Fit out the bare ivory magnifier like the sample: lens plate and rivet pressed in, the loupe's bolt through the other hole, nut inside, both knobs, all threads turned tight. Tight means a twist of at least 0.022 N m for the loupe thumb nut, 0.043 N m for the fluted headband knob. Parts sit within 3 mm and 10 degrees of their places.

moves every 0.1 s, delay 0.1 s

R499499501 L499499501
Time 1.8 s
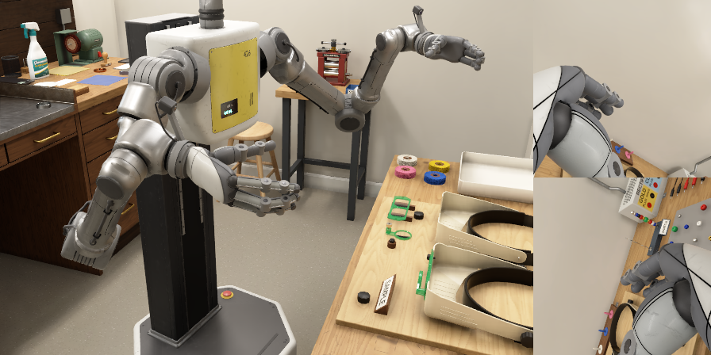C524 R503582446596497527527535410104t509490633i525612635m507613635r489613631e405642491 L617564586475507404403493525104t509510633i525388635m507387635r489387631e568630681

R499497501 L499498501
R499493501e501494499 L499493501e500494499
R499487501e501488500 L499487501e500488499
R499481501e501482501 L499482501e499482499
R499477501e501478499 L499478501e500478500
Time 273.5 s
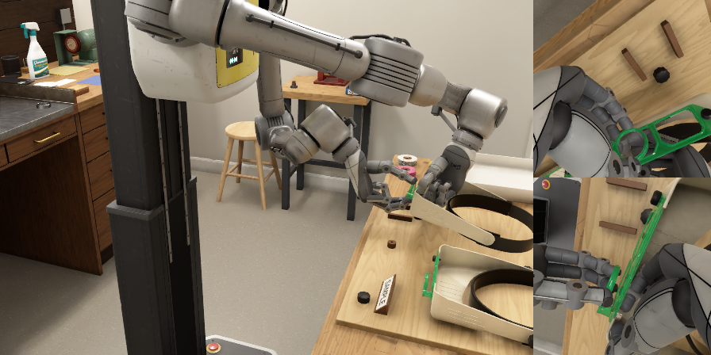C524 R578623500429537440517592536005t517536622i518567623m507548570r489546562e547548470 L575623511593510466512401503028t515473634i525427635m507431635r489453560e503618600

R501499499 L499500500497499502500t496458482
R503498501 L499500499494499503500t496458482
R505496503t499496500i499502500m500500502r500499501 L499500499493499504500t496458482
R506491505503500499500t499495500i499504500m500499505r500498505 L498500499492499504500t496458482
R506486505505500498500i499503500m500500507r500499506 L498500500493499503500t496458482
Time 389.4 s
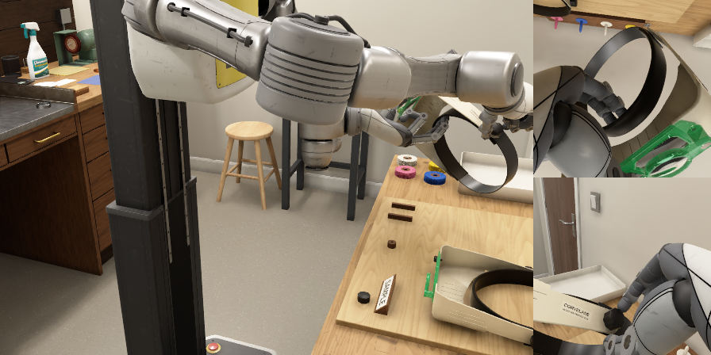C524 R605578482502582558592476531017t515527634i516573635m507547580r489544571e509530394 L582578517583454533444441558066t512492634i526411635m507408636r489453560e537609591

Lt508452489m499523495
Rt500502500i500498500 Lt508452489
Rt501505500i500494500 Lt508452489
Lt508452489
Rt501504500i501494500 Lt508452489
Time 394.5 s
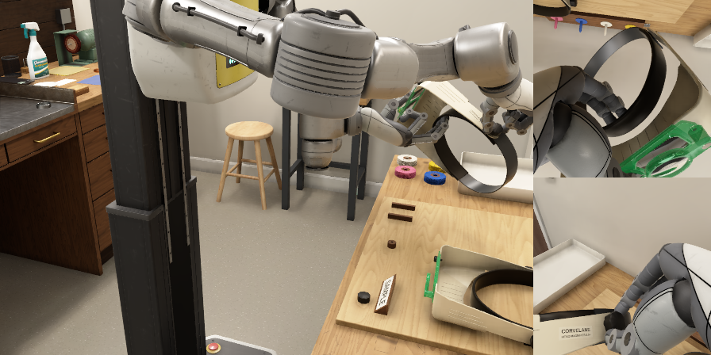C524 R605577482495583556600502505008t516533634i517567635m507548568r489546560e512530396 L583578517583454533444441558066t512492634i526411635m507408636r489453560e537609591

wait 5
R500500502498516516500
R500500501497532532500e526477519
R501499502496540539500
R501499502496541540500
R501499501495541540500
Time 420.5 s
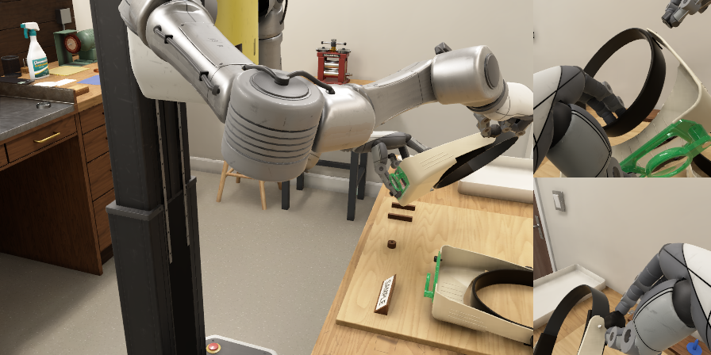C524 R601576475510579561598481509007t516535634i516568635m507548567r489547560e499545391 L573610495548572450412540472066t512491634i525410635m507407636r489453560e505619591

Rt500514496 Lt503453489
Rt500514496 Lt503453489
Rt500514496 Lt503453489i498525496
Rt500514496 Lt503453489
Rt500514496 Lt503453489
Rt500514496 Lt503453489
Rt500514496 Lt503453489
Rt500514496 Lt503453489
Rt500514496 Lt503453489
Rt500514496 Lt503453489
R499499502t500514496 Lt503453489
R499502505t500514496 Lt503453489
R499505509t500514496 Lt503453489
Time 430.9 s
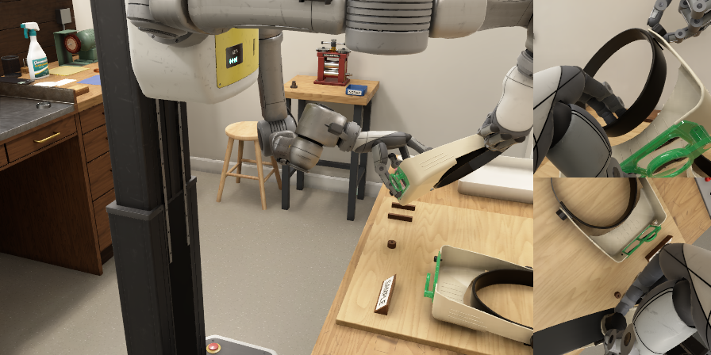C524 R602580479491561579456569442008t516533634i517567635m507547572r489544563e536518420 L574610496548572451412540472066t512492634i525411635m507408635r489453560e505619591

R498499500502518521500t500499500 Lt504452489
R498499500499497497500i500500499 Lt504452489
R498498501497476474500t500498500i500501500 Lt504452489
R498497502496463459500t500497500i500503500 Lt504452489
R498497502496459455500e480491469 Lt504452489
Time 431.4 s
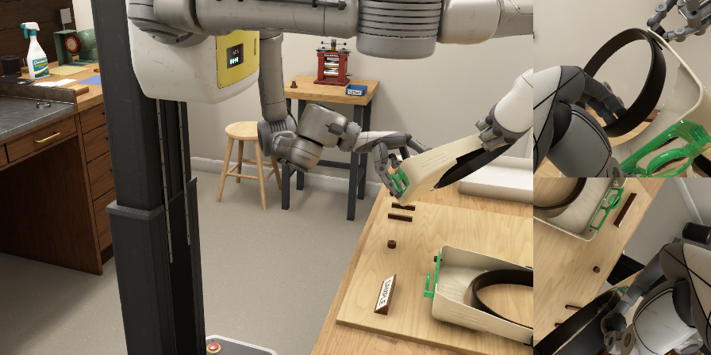C524 R602580479493559581437560451011t515531634i517569635m507547574r489543565e538519424 L574610496548572450412539472066t512492634i525411635m507408635r489453560e504619591

R499498501496458454500t500499500i499503500m500500502r500500502 Lt504452489
R499498501497458454500m500499503r500500504 Lt504452489
R498498501497459454500m500499504r500500505 Lt504452489
R497498501497459454500e465516465 Lt504452489
R497498502497459454500m500500502r500500502 Lt504452489
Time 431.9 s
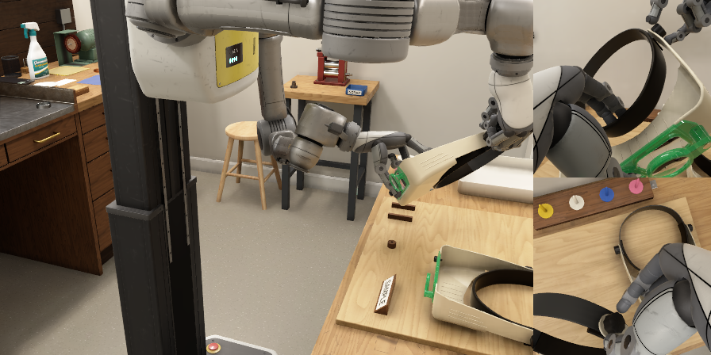C524 R602580479490572568540566436015t515529634i516573636m507546577r489543569e525519407 L574610496548572450412539472066t512492634i525411635m507408635r489453560e505619591

R497499502497459454500t500499500i500499500m500501503r500500501 Lt504452489
R497499501498459454500t500503501i500496500 Lt504452489
R496500501498459454500t500504501i500494500 Lt504452489
R497500500499468463500t501505500i500494500 Lt504452489
R498501500500482479500i500497499 Lt504452489
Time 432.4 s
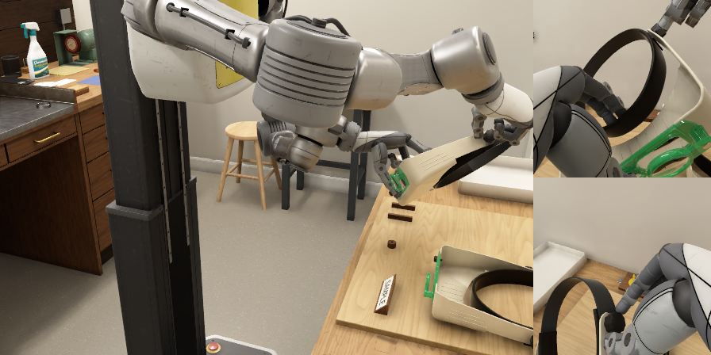C524 R602579480504580560600500492012t515531635i516570636m507547580r489543571e506533393 L573610496548572450412539472066t512492634i525411635m507408635r489453560e505619591

R499500501501493492500t501507498i501493498m500500498r500500499 Lt504452489
Rt501511496i502488496m500500496r500500497 Lt504452489
R499500501500500499500t501514496i502486496 Lt504452489
Rt501513497m500500497r500500497 Lt504452489
Rt501513497m500500497r500500497 Lt504452489i499524496
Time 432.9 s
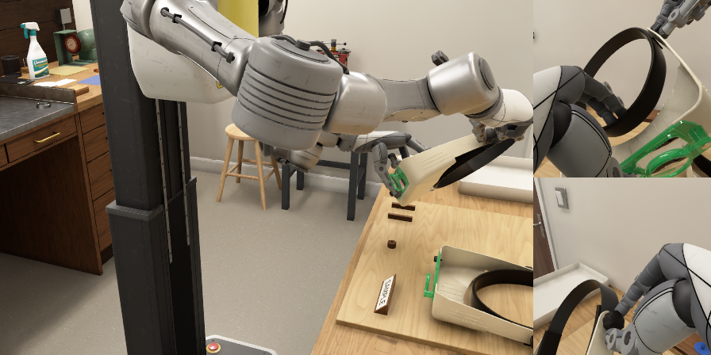C524 R601580479510579561598481509007t516534634i517567635m507547577r489543569e502537391 L573610496548572450412540472066t512492634i525411635m507408635r489453560e505619591

Rt500512496m500500497r500500497 Lt504452489
Rt500512496m500500497r500500497 Lt504452489
Rt500512496m500500497r500501497 Lt504452489
Rt500513496m500500497r500501497 Lt504452489
Rt500513496m500500497 Lt504452489
Rt500513496m500500497r500501498 Lt504452489
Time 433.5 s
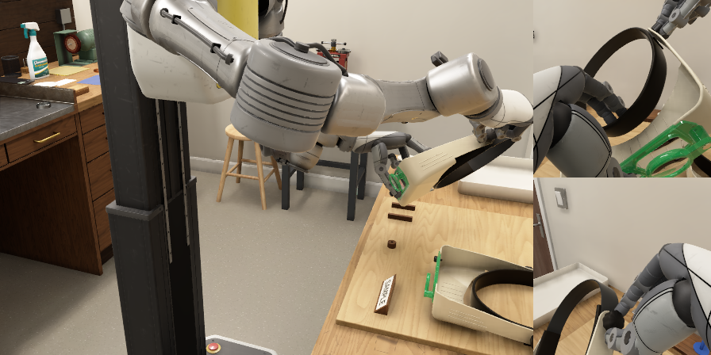C524 R601580479510579561598480509007t516534634i517567635m507548571r489544562e502537391 L573610496548572450412540472066t512492634i526411635m507408635r489453560e505619591

Rt500513496m500501497 Lt504452489
Rt500512496r500501499 Lt504452489
Rt500512496r500502499 Lt504452489
Rt500512497 Lt504452489
R500499502500502503500t500513497 Lt504452489
R500499502502516518500t500513497e513489506 Lt504452489
R501499502503531535500t500513496 Lt504452489
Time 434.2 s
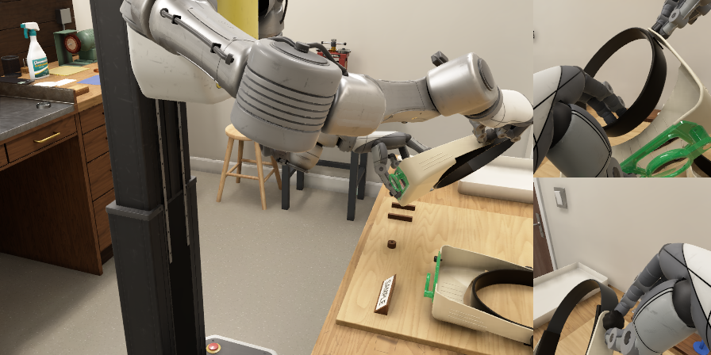C524 R601580479510579561598482508007t516534634i517566635m507549568r489547560e503537391 L573610495548572450412540472066t512492634i526411635m507408635r489453560e505619591

R501498502503540544500t500513496 Lt504452489
R501498503502541546500t500513496 Lt504452489
R501499502502541546500t500513496 Lt504452489
R500499501502541546500t500513496e541470534 Lt504452489
R500499500502541546500t500513496 Lt504452489
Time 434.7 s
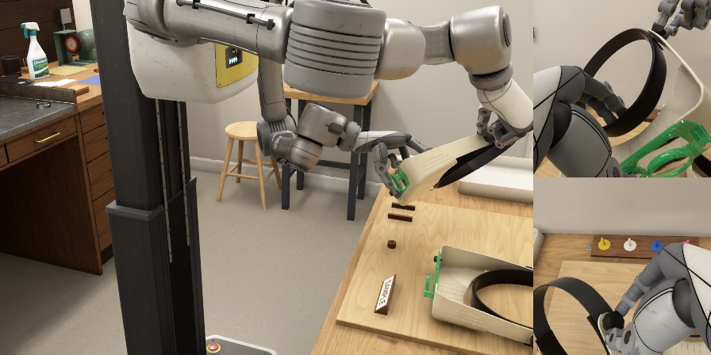C524 R602580479494575566571550450007t516534634i517566635m507549568r489547560e518524400 L574610496548572450412539472066t512492634i526411635m507408635r489453560e505619591

R499498500502541547500t500513496 Lt504452489
R499499501503541547500t500513496 Lt504452489
R499499501503541546500t500510497i501490497 Lt504452489
R499499501503541546500t500503499i501496499 Lt504452489m499523495
R498499500503538544500t500499500i500501500 Lt504452489
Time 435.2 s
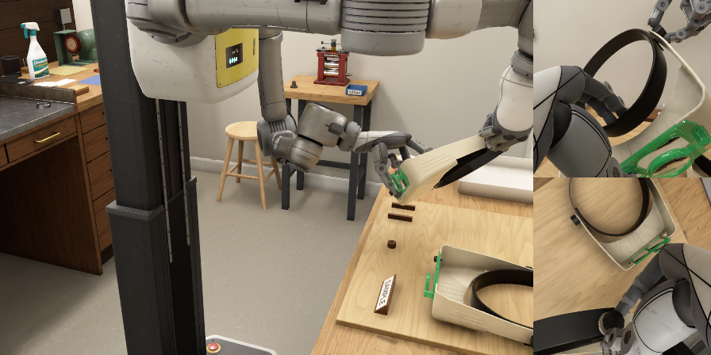C524 R602580479491562578469572438007t516534634i517567635m507549568r489547560e534518418 L574610496548572451412539472066t512492634i526411635m507408635r489453560e504619591

R498498500502526531500 Lt504452489
Rt500499500 Lt504452489
R498499501499488487500t500499500i500500499 Lt504452489
R498499502497470466500t500497500i500502500e490488480 Lt504452489i497525496
R499497501496461456500t500496500i500504500 Lt504452489
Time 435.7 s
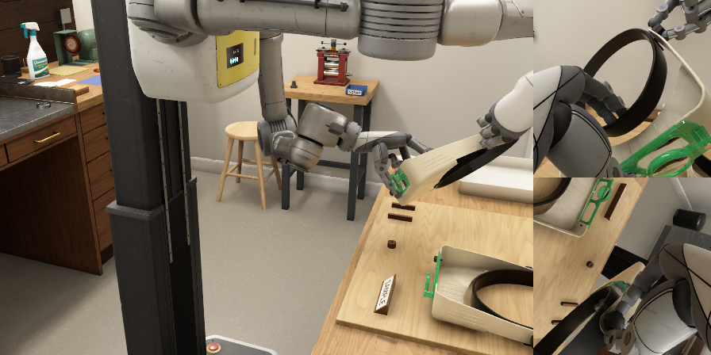C524 R602580479494557582429555456010t516532634i516569635m507549568r489547560e539520426 L574611496548572451412539472066t512492634i526411635m507408635r489453560e504619591

R499497501496459454500 Lt504452489
R499497501496458454500m500499505r500498505 Lt504452489
R498498501496459454500m500499506r500497507 Lt504452489
R498499502497459454500m499500506r500497507 Lt504452489
R497498502497459454500m499500503r500499506 Lt504452489
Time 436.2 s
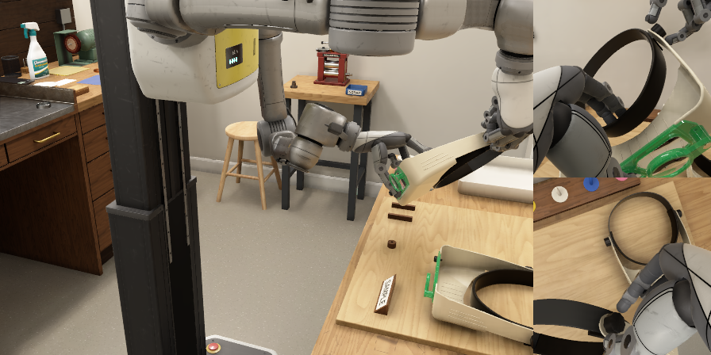C524 R602580479489571570528569434015t515529634i516573635m507547572r489545565e527517409 L573610496548572450412539472066t512492634i525411635m507408635r489453560e505619591

R497498502498459454500m500500502e461527467 Lt504452489
R497499501498459454500t500501500i500498500m500499506r500500503 Lt504452489
R497500501498459454500t501504500i500495500 Lt504452489
R496501501498461456500i500495500m500500504 Lt504452489
R497500500499473469500t501504500i500495500 Lt504452489
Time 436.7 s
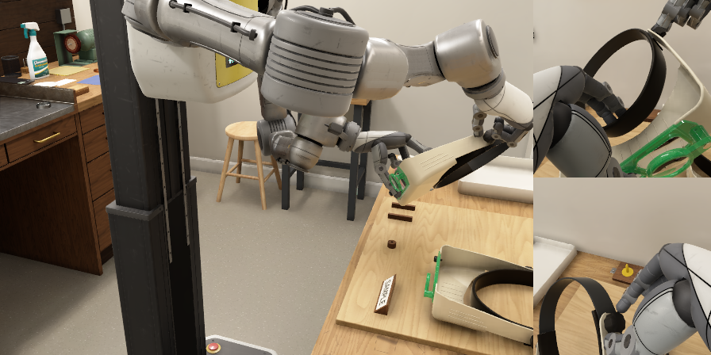C524 R602580480502579561598510484013t515530634i517572636m507546579r489544571e508531394 L573610496548572450412539472066t512492634i525411635m507408635r489453560e505619591

R499500500500490487500i500496500 Lt504452489
R501500501502512513500t499500500i500496499e508495504 Lt504452489
R501500502504531534500t500506498i501492497m500500498r500500498 Lt504452489
R501499502504540543500t501512497i502487496m500500496r500500497e533470518 Lt504452489
R501499502503542546500t501514496i502487496r500500497 Lt504452489
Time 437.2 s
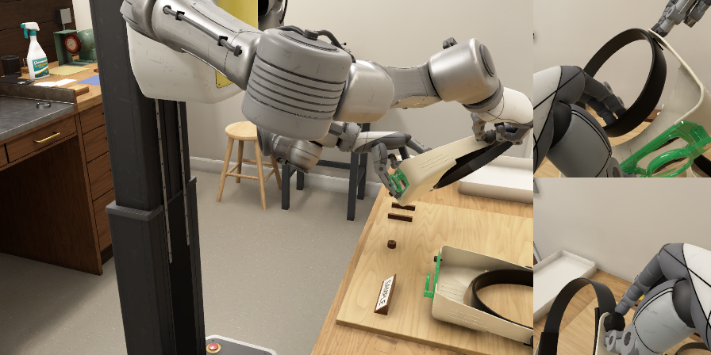C524 R602580479504579562599505488009t516532634i517567635m507547580r489544571e507533393 L573610495548572451412540473066t512492634i525411635m507408635r489453560e505619591

R501500500502542547500t501514496i502487496m500500497r500500497 Lt504452489
R500500500502541547500t501514496m500500497r500500497 Lt504452489
R500499500502541547500t501514496i502487496m500500497r500500497 Lt504452489i499524496
R499499501502541547500t501514496m500500497r500500497 Lt504452489
R498499501502541546500t501514496m500500497r500501497 Lt504452489
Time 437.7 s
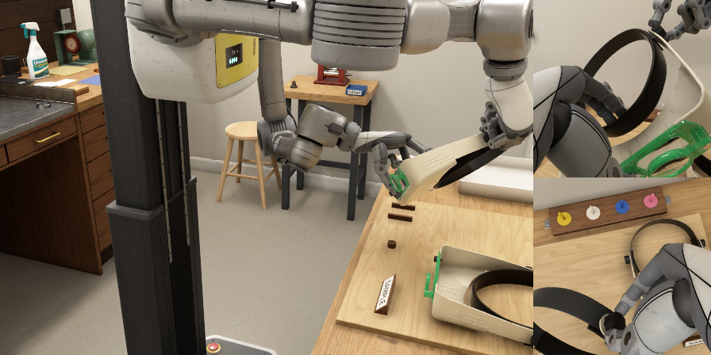C524 R602580479490570570534569436007t516533634i517567635m507547574r489544566e525519407 L574610496548572451412540472066t512492634i526411635m507408635r489453560e505619591

R498499501503541546500t501510497i501490497r500500498 Lt504452489
R498499500503541547500t500503499i500497499m500500501r500500501 Lt504452489
R498499500503539544500t500499500i500501500m500500502 Lt504452489
R498499501502527531500r500500502 Lt504452489
R498499501501513516500t500499500 Lt504452489
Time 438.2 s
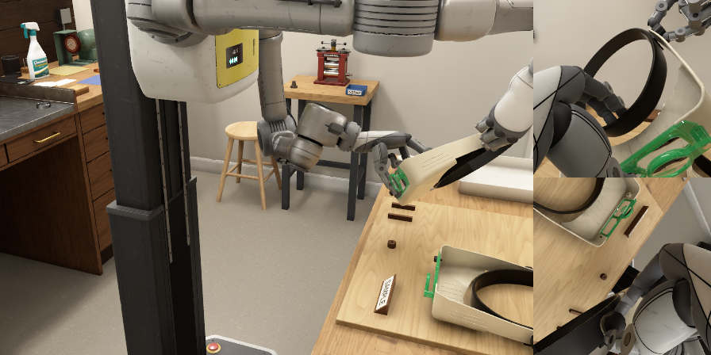C524 R602580479494558581433558454009t516532634i517568635m507547573r489544564e538520425 L574610496548572450412539472066t512492634i526411635m507408635r489453560e504619591

Rt500499500i500500499 Lt504452489
R498498501500501501500t500497500i500502500 Lt504452489
Ri500503500 Lt504452489
Lt504452489
Lt504452489
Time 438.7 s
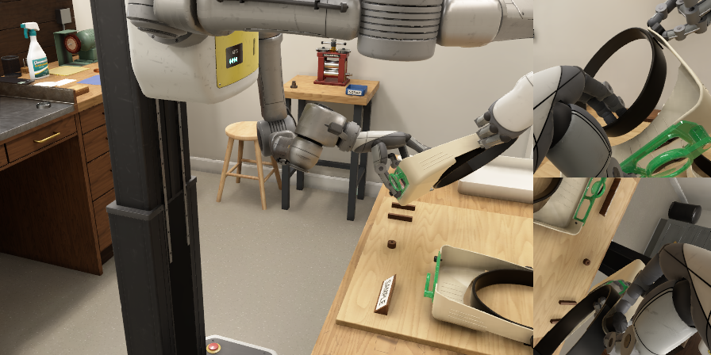C524 R602580480496556582420548463013t515530634i517571635m507547574r489544565e540521428 L573610496548572450412539472066t512492634i526411635m507408635r489453560e504619591

Lt504452489
R497499500i500501500m500500502r500500503 Lt504452489
Rr500500504 Lt504452489
Rt500499500m499501503r500500504 Lt504452489
Ri499500500m499500502r500500503 Lt504452489
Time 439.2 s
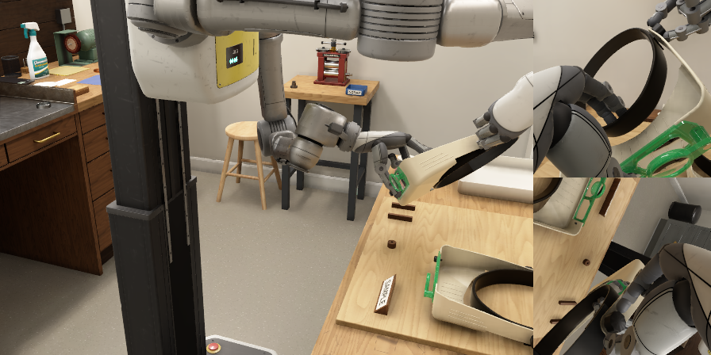C524 R602580479496556582420548463015t515529634i517573635m507547575r489544569e540521427 L573610496548572450412539472066t512492634i526411635m507408635r489453560e504619591

Ri499500500m500500502 Lt504452489
Rm500500502 Lt504452489
Rm500500502 Lt504452489
Rm500500502 Lt504452489
Rm500500502 Lt504452489
Lt504452489
Lt504452489
Lt504452489
Rr500500501 Lt504452489i497524496
Lt504452489
Lt504452489
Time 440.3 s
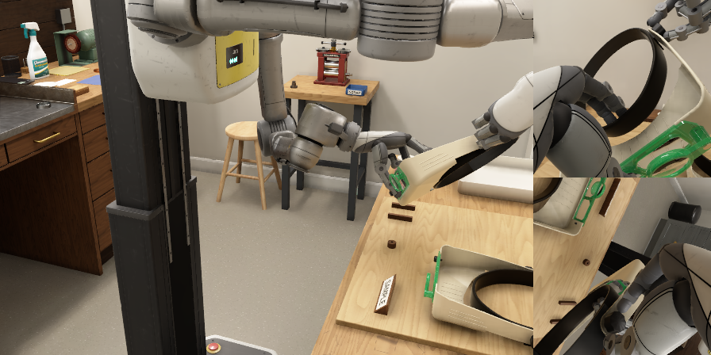C524 R602580479496556582420548463016t515528634i516573635m507547580r489544571e540521427 L574610496548572450412539472066t512492634i526411635m507408635r489453560e504619591

R498499501500499499500 Lt504452489
R499499501499487486500e498493495 Lt504452489
R499499501497471468500 Lt504452489
R499498501496461457500 Lt504452489
R498497501496459454500 Lt504452489
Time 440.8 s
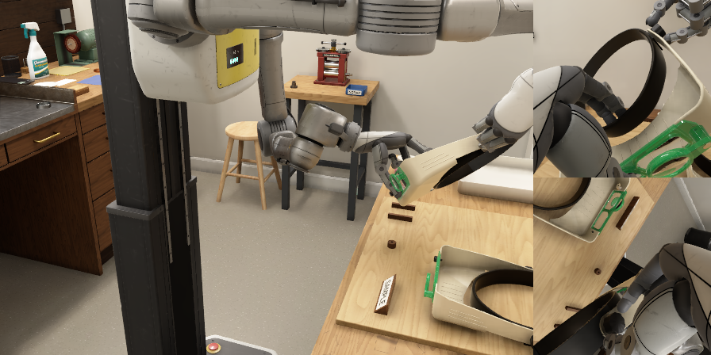C524 R602580479492559580440562449016t515528634i516573635m507547580r489544572e538518424 L574611496548572450412539472066t512492634i525411635m507408635r489453560e504619591

R498497501497459454500 Lt504452489
R498497501497459454500 Lt504452489
R498498501497459454500 Lt504452489
R498498502497459454500e465519466 Lt504452489
R497499502497459454500 Lt504452489
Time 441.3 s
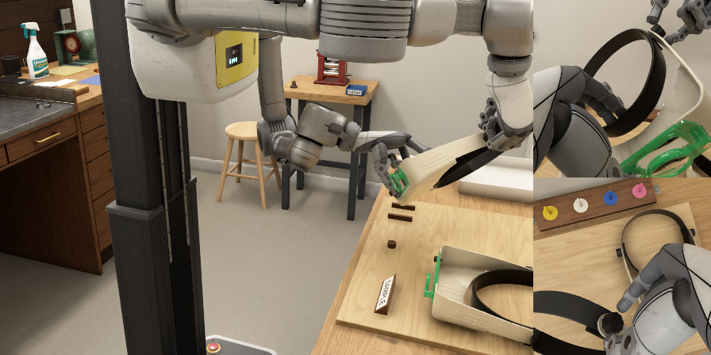C524 R602580479490573568545564438016t515528634i516573635m507547580r489544572e524519406 L573610496548572450412539472066t512492634i525411635m507408635r489453560e505619591

R497498502498459454500 Lt504452489
R497499501498459454500t500503500i500496500e461536475 Lt504452489
R497500500498460455500i500495500 Lt504452489
R497501500499471466500t500503500i500495500 Lt504452489
R498501500500486483500t500503501i500496500 Lt504452489
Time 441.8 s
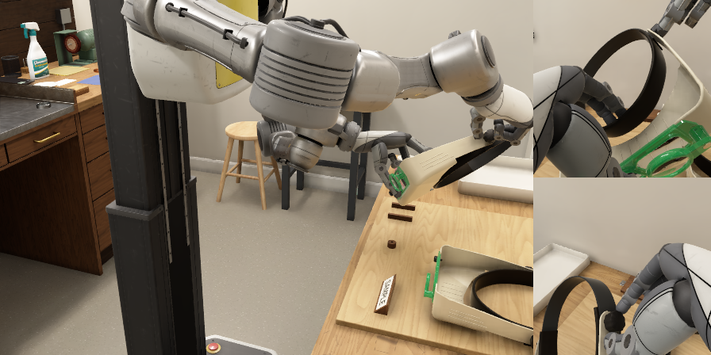C524 R601580479505580560600497495012t515530634i516570635m507547580r489544572e506533392 L573610495548572450412539472066t512492634i525411635m507408635r489453560e505619591

R500500501502508508500i500499500e504497502 Lt504452489
R501500502503528530500t500503500 Lt504452489i499524496
R501499503504539542500t500503499i501494499m500500499r500500499 Lt504452489
R501499502503541546500t501508497i502489497m500500497r500500497e539466524 Lt504452489
R501498500503541546500t501513496i502485496m500500496 Lt503452489
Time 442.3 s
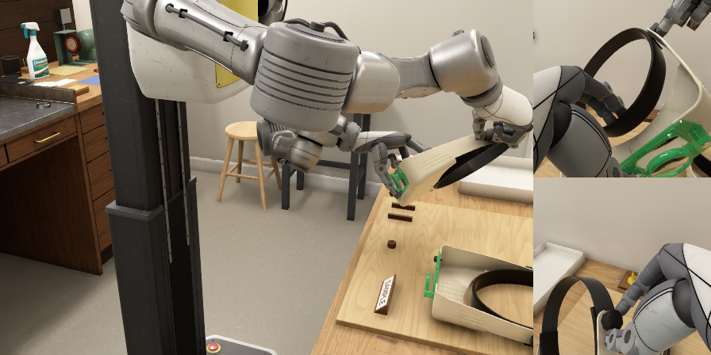C524 R601580479501578563595518476008t516533634i517568636m507547580r489544571e509531394 L573610496548572451412540472066t512492634i526411635m507408635r489453560e505619591

R501498500502542546500t501514496i502488496r500500497 Lt503452489
R501498500502542547500t502515495i502488496m500500497r500500497 Lt503452489
R500498500502541547500t501515495m500500497r500500497 Lt503452489
R500498501503541546500t501515496m500500497r500500497e534488541 Lt503452489e502500502
R500497500503541546500t501511497i502489497m500500498 Lt503452489
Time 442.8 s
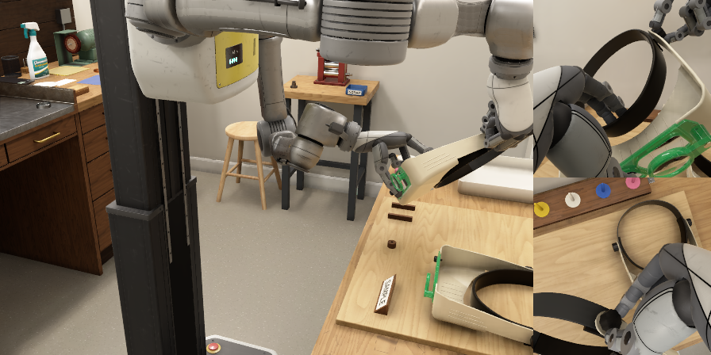C524 R601581479490568572517573434005t516534634i517565635m507547575r489544566e527518410 L574610496548572450412539472066t512491634i526410635m507408635r489453560e505619591

R499497500503541547500t500504499i500495499m499500500r500501500 Lt503452489
R499498500503540546500t500499500i500499500m500500502r500500502 L498499501t503452489
R499498500502530534500t500499500i500499499 Lt503452489
R498498501501515517500t500499500i500500499 Lt503452489
R498498501499492492500t500499500 Lt503452489
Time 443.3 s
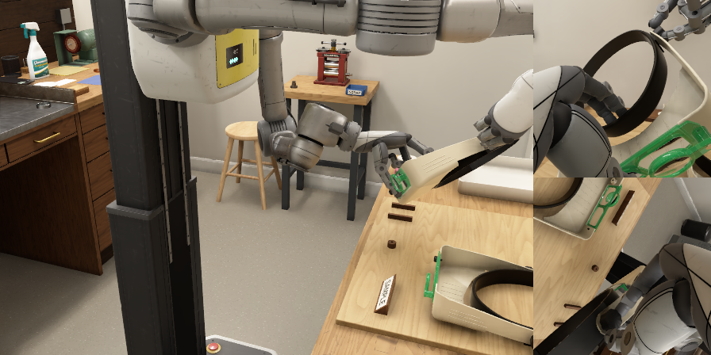C524 R602580479495557582425552459008t516533634i517567636m507547575r489544566e539520426 L574610496548573451412539472066t512492634i526411635m507408635r489453560e505619591

R498498501497472470500t500498500i500501500 Lt503452489
R499497501496462458500t499496500i500504500 Lt503452489
R499497501496459455500t499497500 Lt503452489
R499498501497459454500t500499500 Lt504452489
R498498501497459454500i500502500m500500502r500500502e471504464 Lt504452489
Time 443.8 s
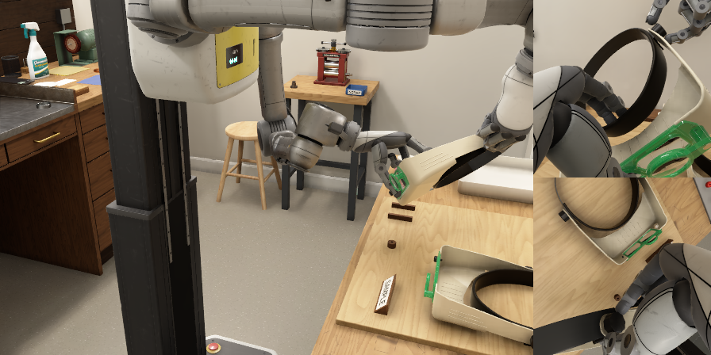C524 R602580479489565575480573435014t515529634i517571635m507547575r489544567e533517417 L573610496548572450412539472066t512492634i526411635m507408635r489453560e505619591

R497499501497459454500t500499500r500500503 Lt504452489
R497498502497460454500m500500502r500500503 Lt504452489
R497499502497460455500m500500502r500500503 Lt504452489
R497499501498459455500m500500503 Lt504452489
R497500500498459454500t501504500i500496500e463535476 Lt504452489
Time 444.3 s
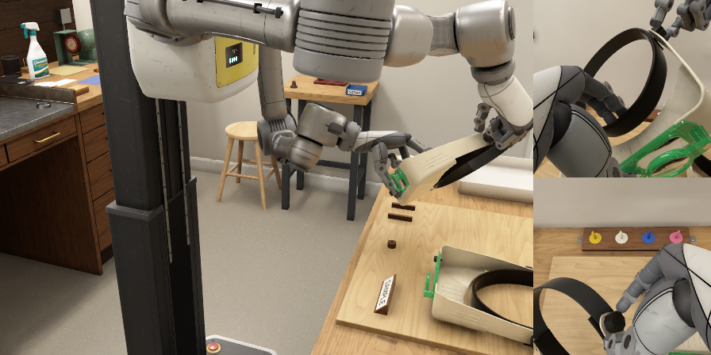C524 R601580479495577563579542455015t515529634i517573635m507547578r489544570e517523399 L573610496548572450412539472066t512492634i526411635m507408635r489453560e505619591

R497501500498460455500 Lt504452489
R497502500499471467500i500496500 Lt504452489
R499501500500485482500t501503500i500496500 Lt504452489
R500501501501495493500i499500500 Lt504452489
R500500501t500501500i500497499 Lt504452489
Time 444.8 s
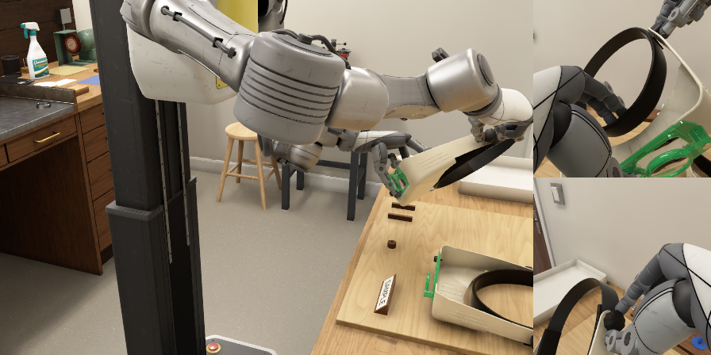C524 R601580479509579560598482509009t516533634i517569636m507547580r489544571e503535391 L573610495548572451412540472066t512492634i526411635m507408635r489453560e505619591

Rt500505499i501492498m500500498r500500498 Lt504452489
Rt500505498i501491497m500500496r500500497 Lt504452489
Rt500505498i501493498r500500497 Lt504452489
Rt500507498i501492498m500500497r500500497 Lt504452489
Rt500508498m500500497r500500497 Lt504452489
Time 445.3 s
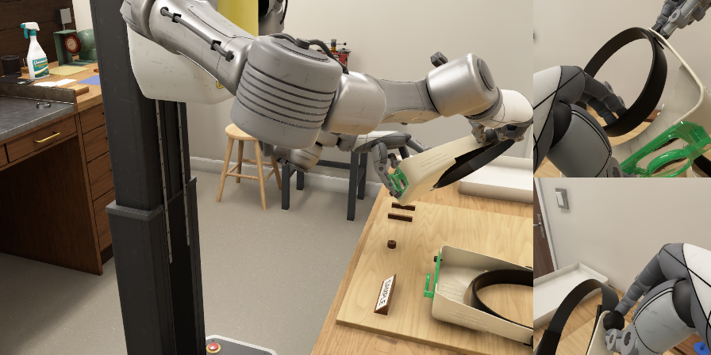C524 R601580479510579561598480509008t516533633i517567635m507548577r489544569e502536391 L573610496548572450412540473066t512492634i526411635m507408635r489453560e505619591

Rt500508498m500500497r500500497 Lt504452489
Rt500508498m500500497r500500497 Lt504452489
Rt500508498i501492498m500500497r500501497 Lt504452489
Rt500508498i501491498m500500497r500501497 Lt504452489
Rt500509498m500500497 Lt504452489
Rt500509498m500500497r500501498 Lt504452489
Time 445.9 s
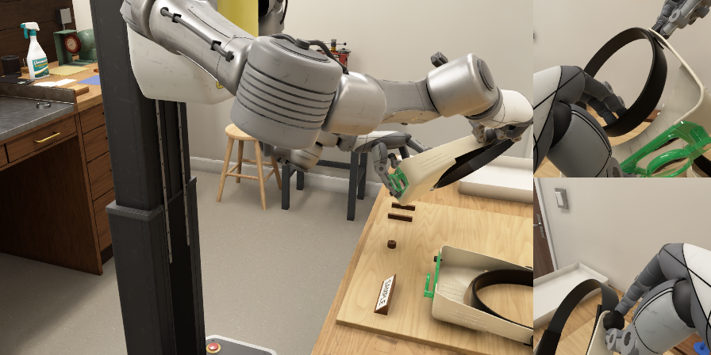C524 R601580479510579561598480509007t516534633i517567635m507548571r489545562e502536391 L573610496548572450412540473066t512492634i526411635m507408635r489453560e505619591

R499499502500504504500t500509498m499501498 Lt504452489
R500499502502518520500t500509498i502490497r499501499e513488506 Lt504452489
R501499502503532536500t500509498 Lt504452489
R501499502503540544500t500510497i502489496 Lt504452489
R500499502503541546500t501513496i502488496 Lt504452489
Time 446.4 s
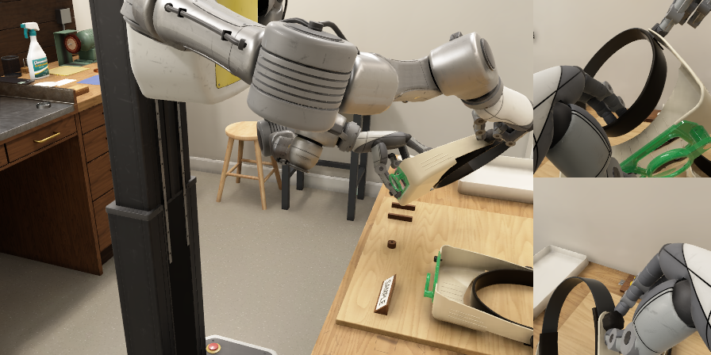C524 R601580479502578563597514479008t516534634i517566635m507549568r489546560e507532393 L573610495548572451412540472066t512492634i526411635m507408635r489453560e505619591

R500499501502541547500t501514496 Lt504452489
R500499501502541547500t501514496 Lt504452489
R500499501502541547500t501513496i501488496e539476539 Lt504452489e500500500
R499499501502541546500t501513496 Lt504452489
R499498501502541546500t501513496 Lt505452489
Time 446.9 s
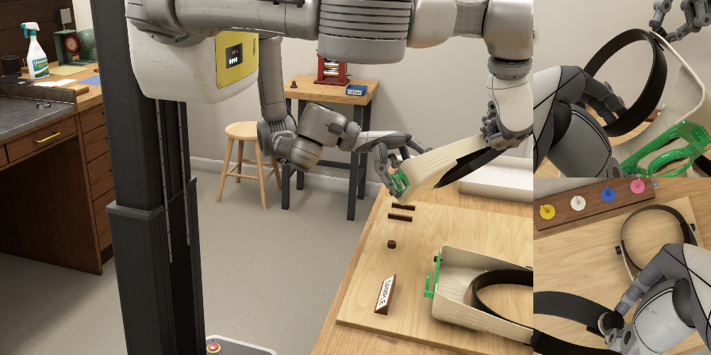C524 R601580479490569572521572434007t516534634i517566635m507549568r488546560e525518407 L574610496548572451412539472066t512492634i526411635m507408635r489453560e505619591

R499499500503541547500t501513496 Lt505452489
R499499500503541547500t501513496 Lt505452489
R498499500503537543500t501513496 Lt505452489
R498498501502525529500t501513496 Lt505452489
R498499501501512514500t501513496 Lt505452489
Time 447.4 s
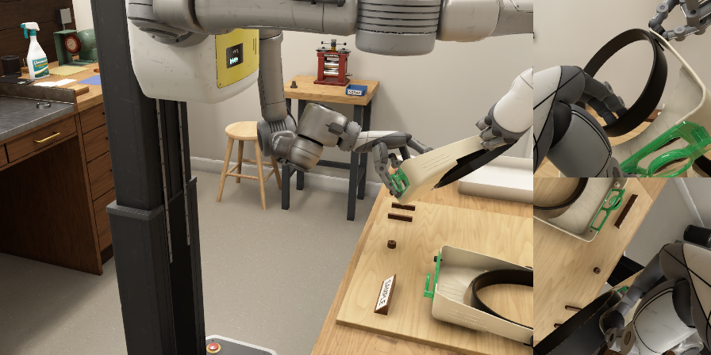C524 R602580479495557582426553458007t516534634i517567635m507549568r488546560e539519425 L574610496548572451412539472066t512492634i526411635m507408635r489453560e504619591

Rt501513496 Lt505452489
Rt501513496 Lt505452489
R499499500500500500500t501513496 Lt505452489
R499499500t501513496 Lt505452489
Rt501513496 Lt505452489
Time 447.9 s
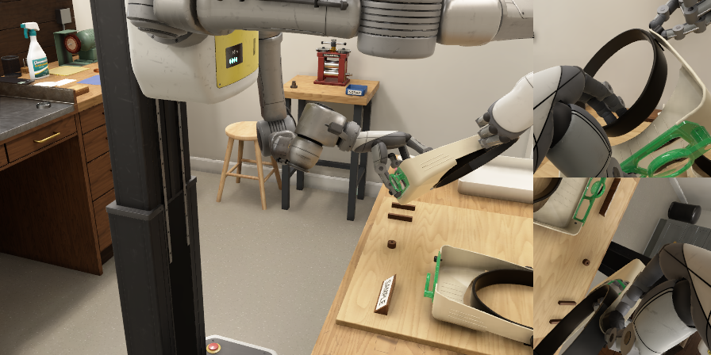C524 R601580479496556583420548463007t516534634i517567635m507549568r488546560e540521428 L573610496548572450412539472066t512492634i526411635m507408635r489453560e504619591

Rt501513496 Lt505452489
Rt501513496 Lt505452489
Rt501513496 Lt505452489
Rt501513496 Lt505452489
Rt500513496 Lt505452489
Rt500513496 Lt505452489
Rt500513496 Lt505452488i497525495
Rt500513496 Lt505452488
Rt500513496 Lt505452489
Rt500513496 Lt505452489
Rt500513496 Lt505452489
Rt500513496 Lt505452489
Rt500513496 Lt505452489
Rt500513496 Lt505452489
Rt500513496 Lt505452489
Rt500513496 Lt505452489
Rt500513496 Lt505452489
Rt500513496 Lt505452489
Rt500513496 Lt505452489
Rt500512497i502489497 Lt505452489
Rt500505499i501495499 Lt505452489
Rt500499500i499500500 Lt505452488
Ri499500500 Lt505452488
Ri500501500 Lt505452489
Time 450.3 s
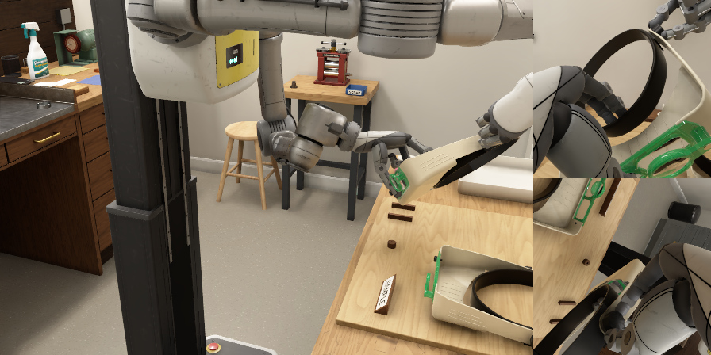C524 R602580479496556583420548463009t516533634i516568636m507549568r488546560e540521427 L574610496548572451412540473066t512492634i526411635m507408635r489453560e504619591

Rt500500499 Lt505452489
Rt500499500i500502500 Lt505452489
Rt500497500i500503500 Lt505452488
Lt505452488
Lt505452489
Rm500500502r500499503 Lt505452489
R499499501499489487500t500499500i500501499m500498507r500499506 Lt505452489
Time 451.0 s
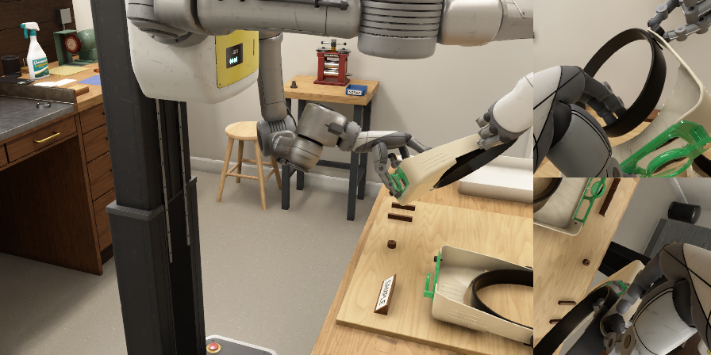C524 R602580479496556583420548463015t515530634i517572636m507549568r488546560e540521427 L574610496548572450412539472066t512492634i525411635m507408635r489453560e504619591

R499498501497472469500i500501500m500499505 Lt505452489
R499497502496462458500m500498505r501499506 Lt505452489
R498497502496459455500m500498504r501499505e478490468 Lt505452489
R498498501497459454500m500499504 Lt505452489
R498498501497459454500r500499502 Lt505452489
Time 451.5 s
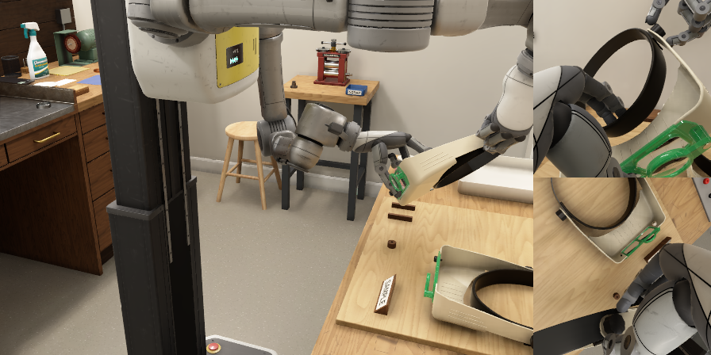C524 R602580479489564576478573435015t515529634i517573636m507546576r489544569e534516417 L573610496548572450412539472066t512492634i525411635m507408635r489453560e504619591

R498499501497459454500m500501502 Lt505452489
R498498502497459454500m500501502e466518466 Lt505452489i498524496
R497498502497459454500 Lt505452489
R496499502497459454500t500499501i500498500m500501502 Lt505452489
R496499501498459454500t500502501i499495500 Lt505452489
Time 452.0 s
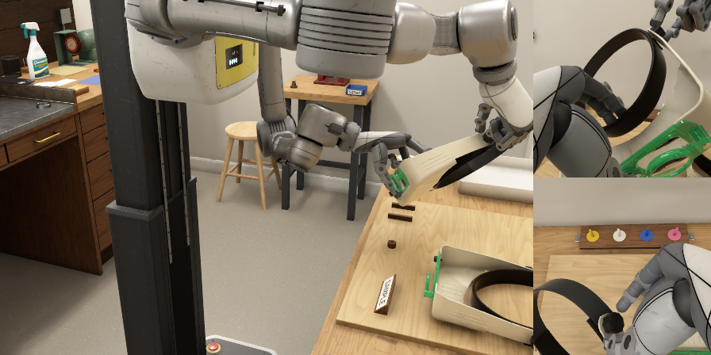C524 R602580479494577563577544454015t515529634i517573636m507546579r489543571e517522400 L573611496548572450412539473066t512492634i525411635m507408635r489453560e504620591

R496500501498459455500t501504501i500494500e465532480 Lt505452489
R497500500499469465500t501506500i500495500e476521488 Lt505452489
R498501500500484481500t500503499i500497499 Lt505452489
R500501501502506505500t500505498i501493498m500500498r500500499 Lt505452489
R501500502503526528500t501510497i502488496m500500496r500500497 Lt505452489
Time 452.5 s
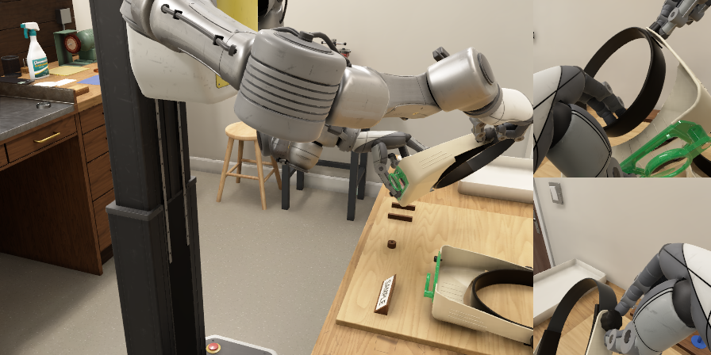C524 R601580479509579560598483508008t516533634i516568636m507547580r489543571e503534391 L573610495548572450412540472066t512492634i525411635m507408635r489453560e504619591

R501499502504538542500t501512497i502487496r500500497e530473516 Lt505452488
R501499502503542546500t501513496m500500497r500500497 Lt504452489
R501499500503542546500t501513496m500500497r500500497 Lt504452489
R501498500502542546500t501514496m500500497r500500497e541468533 Lt504452489
R501498500502541547500t501514496i502490497m500500497r500500497 Lt504452489
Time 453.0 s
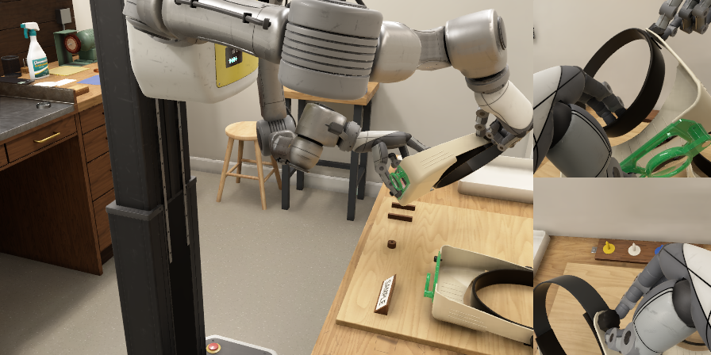C524 R601581479495575565575546453005t516535634i517563634m507547575r489543567e516524399 L574610496548572450413539472066t512491634i525410635m507408635r489453560e504619591

R501497500502541547500t501514496m500500497r500501497 Lt504452489
R500497500503542546500t501513496m500500497r500501497 Lt504453489
R500497500503542546500t501512496m500500497 Lt504453489
R499498499503541547500t501511497m500500497r500501498 Lt504453489
R499498500503541547500t501510497m500501497 Lt504453489
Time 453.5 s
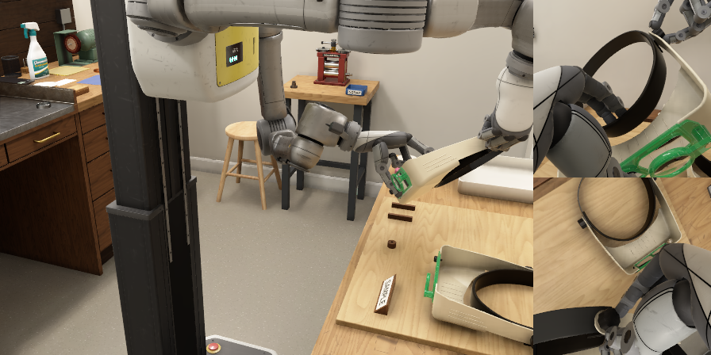C524 R601580479491563577476573437004t516536633i517565635m507547571r489544562e533517416 L574610496548572451412539472066t512491634i525410635m507408635r489453560e504618591

R499498500502531535500 Lt504452488
R498498500501516519500t501509497i501489496r500502499 Lt504452488
R498498500501506508500t501509498i501490497 Lt504452488
Rt501509497 Lt504452489
Rt501511497i502489497 Lt504452489
